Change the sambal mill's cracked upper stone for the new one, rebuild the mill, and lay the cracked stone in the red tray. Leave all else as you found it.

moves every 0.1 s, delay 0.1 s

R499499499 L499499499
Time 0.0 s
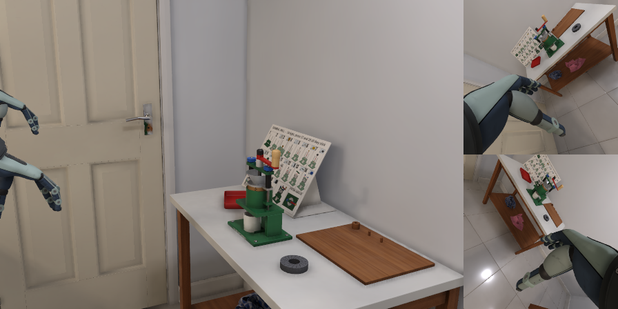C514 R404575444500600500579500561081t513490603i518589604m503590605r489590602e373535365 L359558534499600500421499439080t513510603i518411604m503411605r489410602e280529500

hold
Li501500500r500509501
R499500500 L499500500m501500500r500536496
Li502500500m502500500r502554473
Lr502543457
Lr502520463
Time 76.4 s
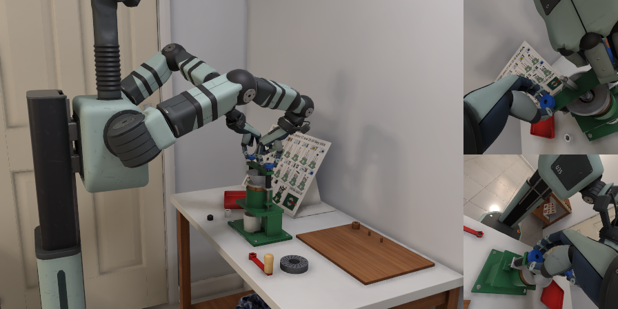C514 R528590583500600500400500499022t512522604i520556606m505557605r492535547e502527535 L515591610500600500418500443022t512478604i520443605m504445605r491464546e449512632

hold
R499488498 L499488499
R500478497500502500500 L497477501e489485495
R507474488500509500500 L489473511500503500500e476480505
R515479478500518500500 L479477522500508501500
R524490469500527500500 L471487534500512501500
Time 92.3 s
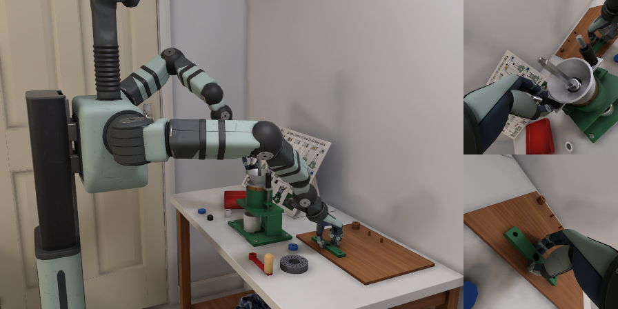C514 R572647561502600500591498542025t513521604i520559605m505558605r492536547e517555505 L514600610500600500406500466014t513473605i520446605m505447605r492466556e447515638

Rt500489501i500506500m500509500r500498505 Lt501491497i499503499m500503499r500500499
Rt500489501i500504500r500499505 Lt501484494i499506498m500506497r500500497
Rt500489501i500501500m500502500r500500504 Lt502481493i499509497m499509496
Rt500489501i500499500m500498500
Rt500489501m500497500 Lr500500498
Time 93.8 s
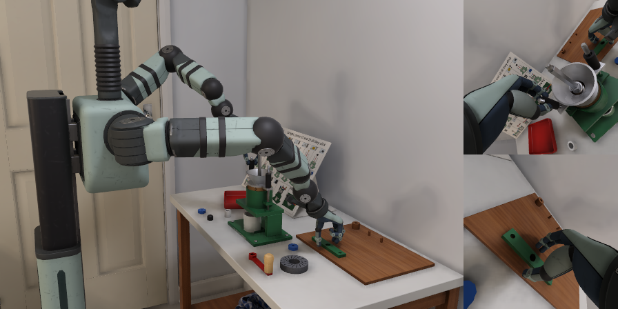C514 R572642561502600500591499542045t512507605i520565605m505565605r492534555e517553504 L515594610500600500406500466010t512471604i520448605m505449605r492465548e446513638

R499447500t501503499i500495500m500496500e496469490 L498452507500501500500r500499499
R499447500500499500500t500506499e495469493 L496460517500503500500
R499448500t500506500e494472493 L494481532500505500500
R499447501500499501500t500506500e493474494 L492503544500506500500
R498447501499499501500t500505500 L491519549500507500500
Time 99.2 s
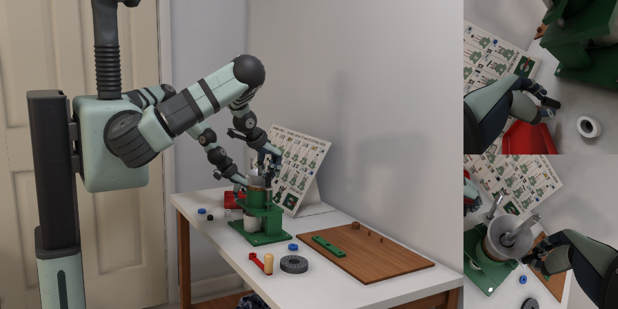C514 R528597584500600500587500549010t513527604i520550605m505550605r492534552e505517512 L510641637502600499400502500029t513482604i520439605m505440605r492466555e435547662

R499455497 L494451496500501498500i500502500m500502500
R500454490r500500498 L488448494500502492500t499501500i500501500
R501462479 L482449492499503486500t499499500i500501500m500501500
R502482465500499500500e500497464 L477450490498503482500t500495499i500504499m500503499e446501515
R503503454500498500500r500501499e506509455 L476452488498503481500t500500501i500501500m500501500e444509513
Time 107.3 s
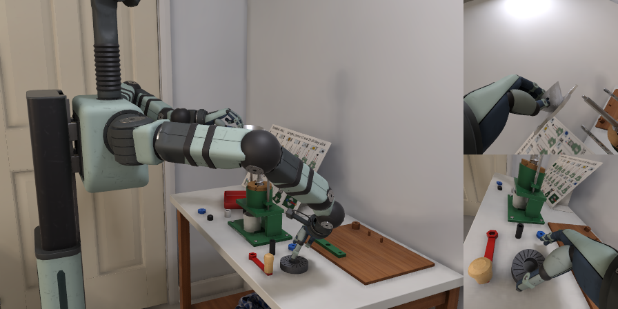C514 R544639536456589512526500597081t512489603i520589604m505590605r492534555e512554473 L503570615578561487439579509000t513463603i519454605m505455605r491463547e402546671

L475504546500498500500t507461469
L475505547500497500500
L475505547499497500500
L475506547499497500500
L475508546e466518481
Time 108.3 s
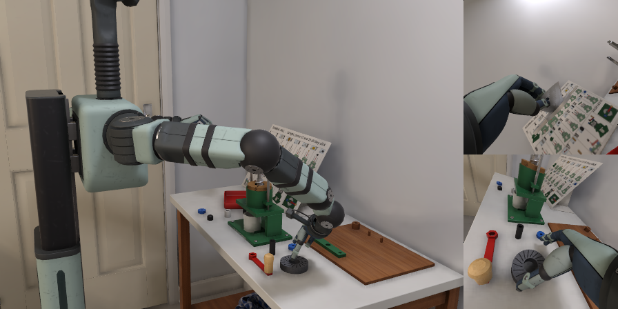C514 R543639536456589512526500596081t512489603i520589604m505590605r492534555e512555474 L477584661580560493440580501000t513463603i519454605m505455605r491463547e356568656

L482548508500497500500t506461470m498524482
R499500499 L484550500499497500500
L486550495
L487550494500498499500e507515501
L487551494500497499500e504523496
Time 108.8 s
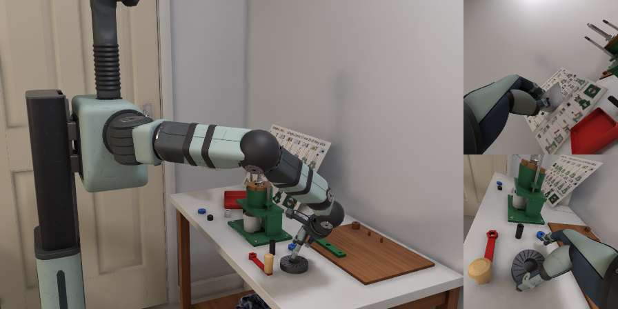C514 R543639536457589512526500597081t512489603i520589604m505590605r492534555e512555474 L468610663580560496440580498000t513463603i519454605m505455605r491463547e354571653

L487550494500497500500e503530490
L488548493499498500500
L491542493
L494536495500499500500
L497528497
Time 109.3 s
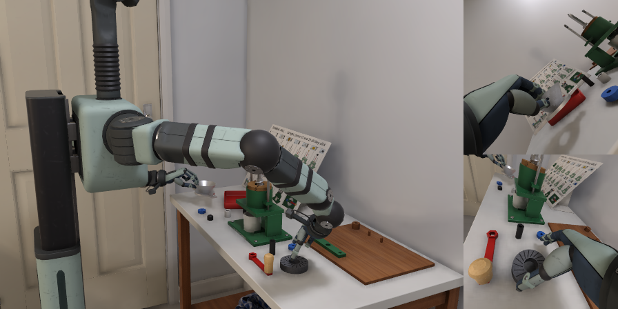C514 R543639536457589512526500596081t512489603i520589604m505590605r492534555e512555473 L463635661580560499440580495000t513463603i519454605m505455605r491463547e355586648

L498522498
L499512499
hold
hold
hold
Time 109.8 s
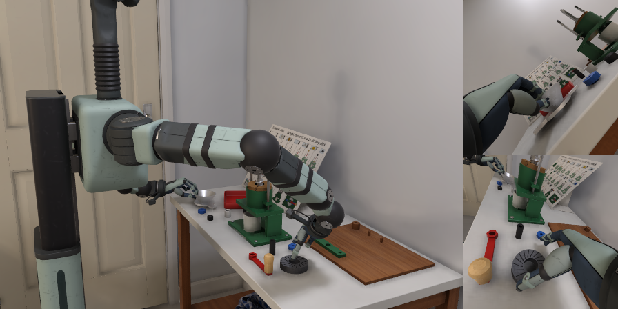C514 R543639536456589512526500596081t512489603i520589604m505590605r492534555e512555474 L463643660580560500440580495000t513463603i519454605m505455605r491463547e357593645

hold
hold
Lt506462471
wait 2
L498502499501500498500
L498504499502500496500
L498505499503500496500
L499504498503500497500t504469480i496518490m498519487
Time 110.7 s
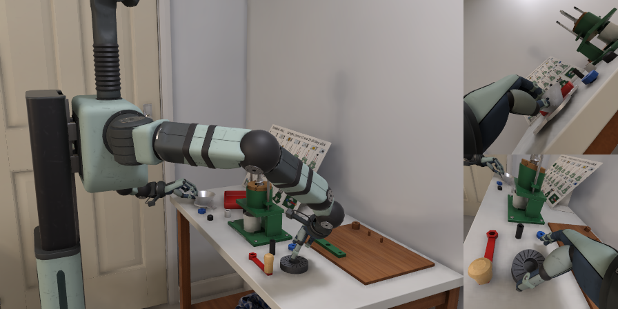C514 R543639536456589512526500596081t512489603i520589604m505590605r492534555e512555474 L462644660581558501442581496000t513463603i519454605m505455605r491463547e357594644

L499502498502500498500t501488495i499507497m499507496
Lt500501500i500499500m499500500
L499500500m500499500
Li499499500
Lt500500499m500500499
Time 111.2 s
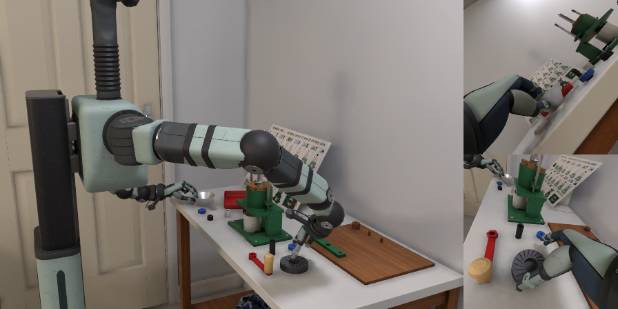C514 R543639536457589512526500596081t512489603i520589604m505590605r492534555e512555474 L462645660583555502445583498000t513465604i520452605m505453606r491463547e358597642

L499499500501500500500t500502499i500498499m500498499
Lt500508500i500493499m500494499r500501502
L499499499500500500500t500514501i500489500m500489499r501502505
Lt500511501i500492501m500492500r501502505
Lt500506501i500497501m500496501r500501505
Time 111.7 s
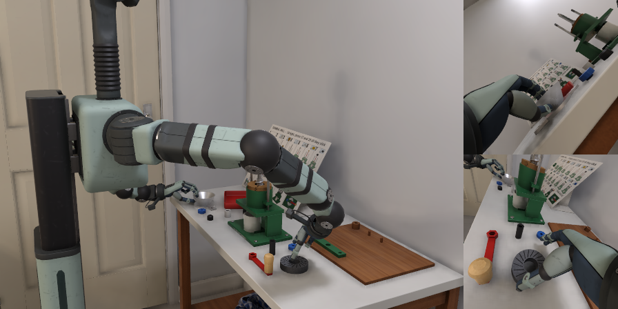C514 R543639536456589512526500596081t512489603i520589604m505590605r492534555e512555474 L462645660583556502444583498018t513475604i519444605m505445605r491465550e358596642

Li501501501m500500501r500501504
Li501502500
L498498500i500501500
L491492500r500500501
L484483500
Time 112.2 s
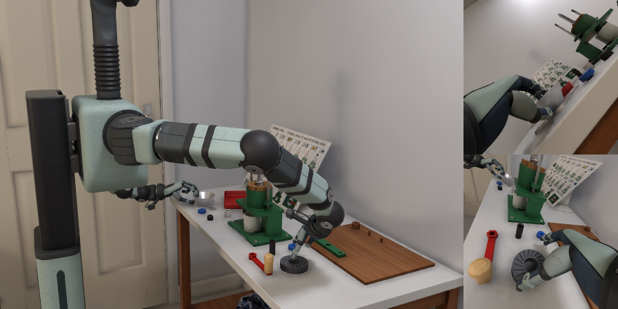C514 R543639536456589512526500596081t512489603i520589604m505590605r492534555e512555474 L462645660583556502445583498022t513478604i520443606m505443606r492466555e358596642

L481472499
L483462500t500501500i500499500m500499500e483465508
L491455503500502502500t500505500i500495500m500495500e489457515
L501451506500505505500t500508500i500492500m500492500e496449521
L512451507499508508500t500510500i500490500m500490500e500452519
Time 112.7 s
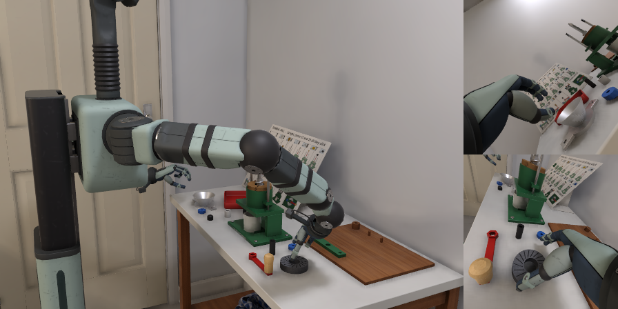C514 R543639536457589512526500597081t512489603i520589604m505590605r492534555e512555474 L455627661582558501442582499028t513481605i520440606m505440606r492466555e350580647

L518454507499509510500t500511500i500489500m500489500e499469508
L520454508500509510500t500512500i500489500m500489500e498484502
L521449510500510511500t500512500i500489500m500489500e504488506
L523448509500511513500t500512500i500489500m500489500e515487515
L526448506500512514500t500511500i500489500m500489500
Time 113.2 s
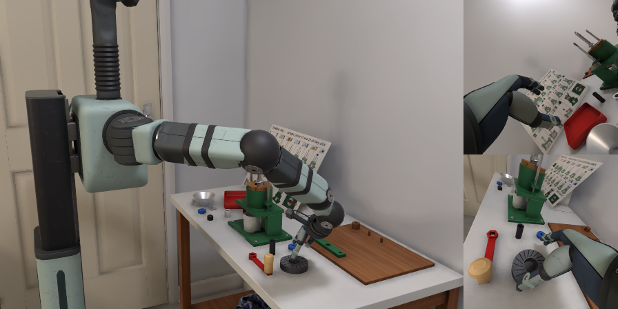C514 R543639536457589512526500596081t512489603i520589604m505590605r492534555e512555474 L464603665568572487429569510062t513498605i520423606m505423606r492466555e351565652

L529452499499513514500t500510498i500490498m500489499
L531458490499513514500
L531465481500513514500t500504499
R499499499 L532472472500513515500
L533479464500513515500i500499500
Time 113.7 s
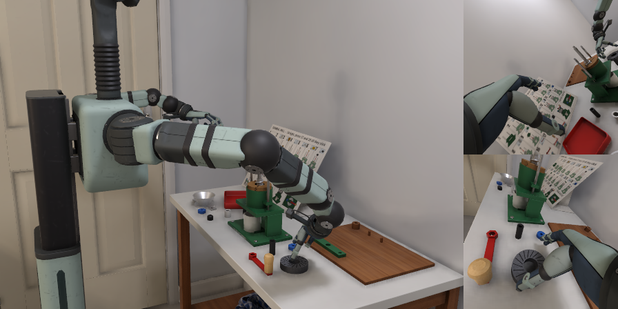C514 R543639536456589512526500597081t512489603i520589604m505590605r492534555e512555474 L480582660542586473417549528080t512510603i520411604m505411605r492466555e369556665

L533487458500512514500
L532493454500511513500
L531495452499511513500
L531496451499511512500
L531497451500511512500
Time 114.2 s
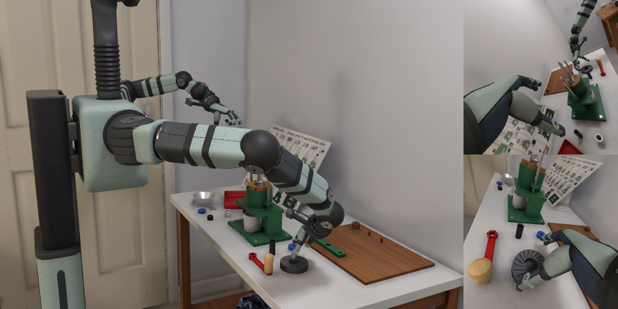C514 R543639536456589512526500597081t512489603i520589604m505590605r492534555e512555473 L496577637512593466416528546080t512511603i520411604m505411605r492466555e398545671

L531498451500511512500e566482484
L532497451500511512500e567485478
L531498451499511512500
L531497451499511512500
L528502454500511512500
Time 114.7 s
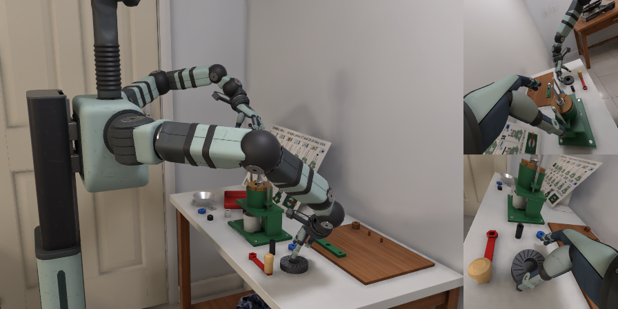C514 R544639536456589512526500597081t512489603i520589604m505590605r492534555e512554473 L512576611484592465422510562080t512511603i520411604m505411605r492466555e431535662

L524511460500509510500
L517520472500506507500
L507524487500503503500
L500520498
L497510502
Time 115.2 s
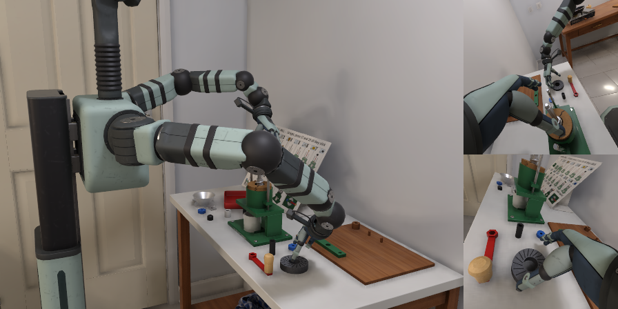C514 R544639535456589512526500597081t512489603i520589604m505590605r492534555e512554473 L521584596467589468430499571080t512511603i520411604m505411605r492466555e453533644

hold
hold
hold
L499500500
hold
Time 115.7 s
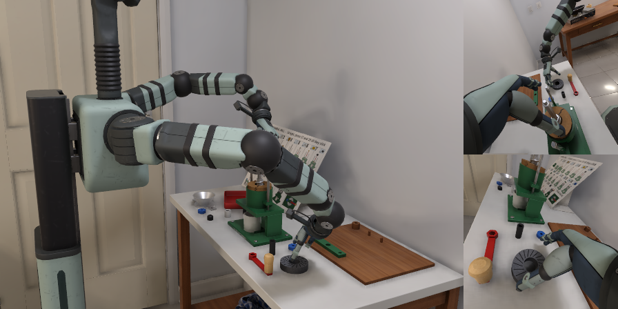C514 R544639536456589512526500596081t512489603i520589604m505590605r492534555e512554473 L521586597468589468430500571080t512511603i520411604m505411605r492466555e453535645

hold
hold
hold
hold
L498499501
hold
L498500501
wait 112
R499500500 L498501500
R499508500 L498509500
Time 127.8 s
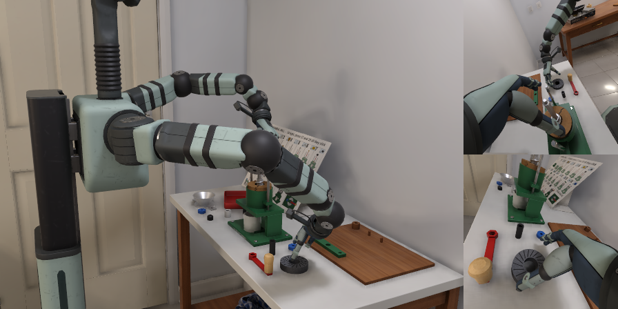C514 R544639536456589512526500597081t512489603i520589604m505590605r492534555e512554473 L521586597468589468430500571080t512511603i520411604m505411605r492466555e453535645

R498516499499501500500t500502500i500496501m500498500 L498519500
R498520499t500505501i500492501m500495500 L498530501
R499517500t500506501m500495500 L498536501
R499510501t500508501i500495500m500495500 L498538500e506526499
R499503501500501500500t500507500i499500500m500495500 L499536500t500494501i500505501m500503500e506524498
